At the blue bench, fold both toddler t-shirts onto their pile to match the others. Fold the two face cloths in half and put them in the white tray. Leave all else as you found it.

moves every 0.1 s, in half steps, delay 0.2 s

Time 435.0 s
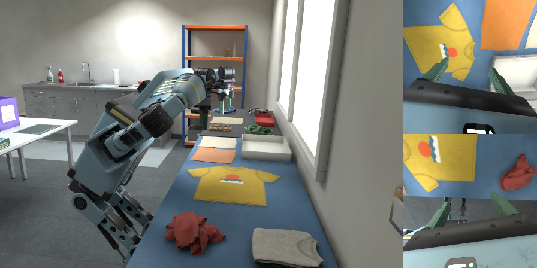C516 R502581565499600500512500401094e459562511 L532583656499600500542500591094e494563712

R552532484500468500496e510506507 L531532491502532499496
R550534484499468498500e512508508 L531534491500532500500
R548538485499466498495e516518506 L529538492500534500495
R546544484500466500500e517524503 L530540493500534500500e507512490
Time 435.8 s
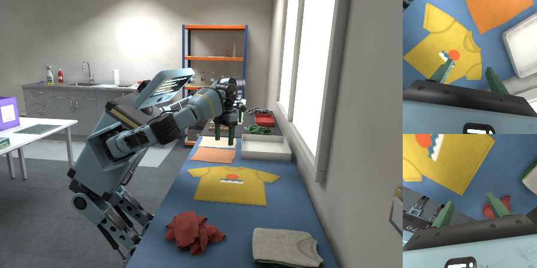C516 R525597558499600500562501421076e467570515 L547598652499600500583501556076e499569706

R538550487500468500495 L528550494500532500496
R538554487499468498500 L527552492499532498500
R537554490501466497495 L527554492499532498495
R534554494500466500500 L526554495500534500500
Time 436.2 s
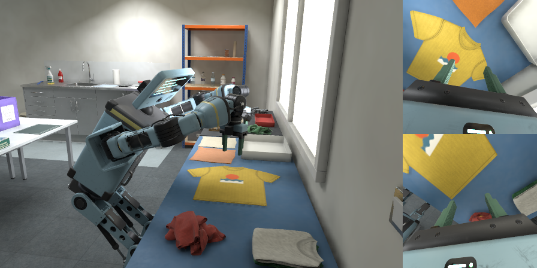C516 R534608555499600500580500439067e470574517 L553608651499600500594501533067e501574704

R534556492500468500496 L526554495500534500496
R532558493499468498500 L524556496500532500500
R532558493499468498496e514524511 L524558496500532500496
R528558494500472500500e512524512 L524558496499528498500
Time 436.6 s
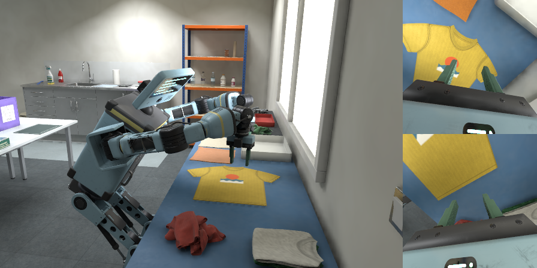C516 R542620553499600500592501462058e474581519 L559621649499600500600501508058e504581701

R528562494500478500500e515528515 L524560496501524497500
R527570497500488500500 L523568497
R524576496499496498497 L523576497500504500496e508532483
R523586497 L523586497
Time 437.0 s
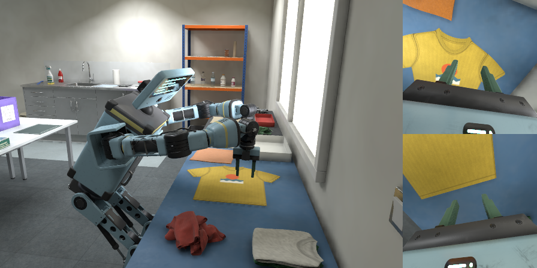C516 R549634552500600500598500482054e478587522 L564634648500600500599500486054e506588698

R520588496 L520588496
R515572495 L516572497
R510548498 L510548498
R504522500 L504524500
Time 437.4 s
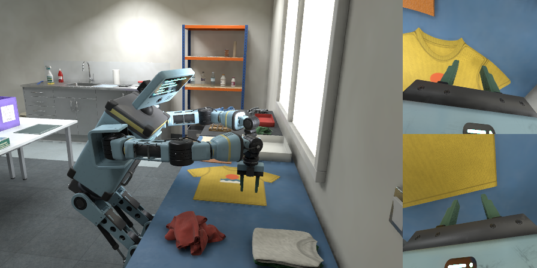C516 R553650551500600500599500484051e480596525 L568650647500600500599500484050e508597694

hold
hold
hold
R500506500 L500504500
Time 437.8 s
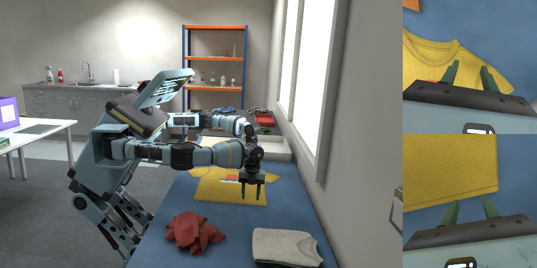C516 R555659551500600500599500484051e481600526 L570659647500600500599500484050e508601692

R501510502 L500510500
R502516504 L498516501
R504520505 L498520501
R504522505 L498520501
